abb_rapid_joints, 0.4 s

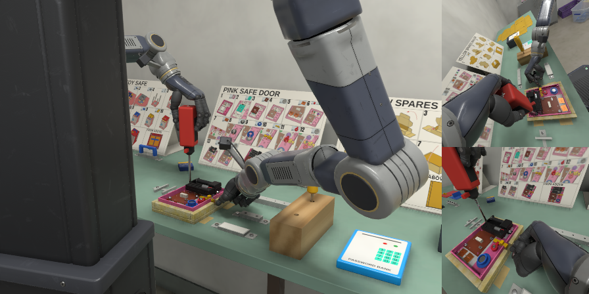R joints 64 23 -109 77 10 -18 71, 474 -9 28, 9 66 -74, 99 -14 0, 0, tips 21 44 81, 17 47 124, 6 44 75, -10 40 66, -22 39 60. L joints 25 66 -69 51 96 -83 -71, 553 99 205, -10 -1 -99, 3 100 -2, 36, tips 15 -21 124, 21 -72 126, 4 -72 125, -12 -60 119, -28 -84 110. Torso joints 705. Base. Camera -414 -250 428, 93 25 -27, 26 -97 -1
T_ROB_R: MoveAbsJ [64.0,22.8,-108.7,77.5,10.0,-17.9,71.2], vmax, fine, tool0;
T_ROB_R: g_MoveTo 0.0;
T_ROB_R: Set_thumb [20.9,43.8,80.6];
T_ROB_R: Set_index [17.3,47.0,124.3];
T_ROB_R: Set_middle [6.0,43.6,74.6];
T_ROB_R: Set_ring [-9.9,40.4,65.9];
T_ROB_R: Set_little [-22.4,38.7,60.2];
T_ROB_L: MoveAbsJ [24.9,66.1,-68.6,51.2,95.9,-82.7,-70.6], vmax, fine, tool0;
T_ROB_L: g_MoveTo 35.5;
T_ROB_L: Set_thumb [15.3,-21.3,124.3];
T_ROB_L: Set_index [21.2,-71.7,125.7];
T_ROB_L: Set_middle [3.9,-71.8,125.4];
T_ROB_L: Set_ring [-12.0,-60.4,119.3];
T_ROB_L: Set_little [-27.8,-84.2,109.8];
Set_torso [704.8];
Set_base [0.0,0.0,0.0];

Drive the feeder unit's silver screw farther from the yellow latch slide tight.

T_ROB_R: MoveAbsJ [63.8,22.8,-108.5,77.4,10.1,-18.0,71.2], vmax, fine, tool0;
T_ROB_R: Set_thumb [20.8,44.0,80.7];
T_ROB_R: Set_index [16.7,48.6,125.3];
T_ROB_R: Set_middle [6.1,43.6,74.5];
T_ROB_R: Set_ring [-9.9,39.7,66.1];
T_ROB_R: Set_little [-22.9,38.7,61.0];
T_ROB_L: MoveAbsJ [24.6,65.8,-68.6,50.4,95.8,-82.6,-71.3], vmax, fine, tool0;
T_ROB_L: g_MoveTo 20.1;
T_ROB_L: Set_thumb [16.9,-63.3,107.3];
T_ROB_L: Set_index [19.5,-46.6,117.0];
T_ROB_L: Set_middle [3.9,-58.1,120.9];
T_ROB_L: Set_ring [-10.7,-57.5,118.4];
T_ROB_L: Set_little [-27.7,-84.4,109.8];
Set_base [0.0,0.1,0.0];
